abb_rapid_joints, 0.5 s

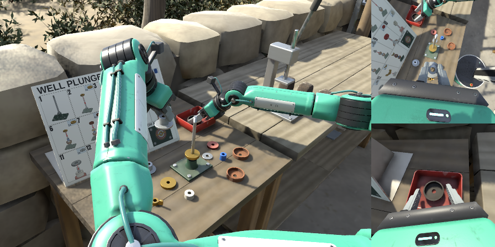R joints 77 -3 -77 33 -116 41 11, 909 52 33, 63 33 -70, 46 -89 0, 67. L joints 93 61 -75 86 114 -83 137, 653 345 264, 19 -54 -82, -94 -33 0, 23. Torso joints 586. Camera 87 671 654, 69 -48 -54, -54 -84 5
T_ROB_R: MoveAbsJ [76.5,-2.6,-77.4,32.9,-116.2,40.7,10.9], vmax, fine, tool0;
T_ROB_R: g_MoveTo 67.4;
T_ROB_L: MoveAbsJ [93.5,60.6,-75.0,86.0,114.5,-82.6,137.1], vmax, fine, tool0;
T_ROB_L: g_MoveTo 22.7;
Set_torso [586.0];

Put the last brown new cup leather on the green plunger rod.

T_ROB_R: MoveAbsJ [78.2,13.0,-79.4,66.4,-121.7,50.7,25.7], vmax, fine, tool0;
T_ROB_R: g_MoveTo 81.4;
T_ROB_L: MoveAbsJ [93.5,60.7,-75.0,86.0,114.5,-82.6,137.1], vmax, fine, tool0;
T_ROB_L: g_MoveTo 11.3;
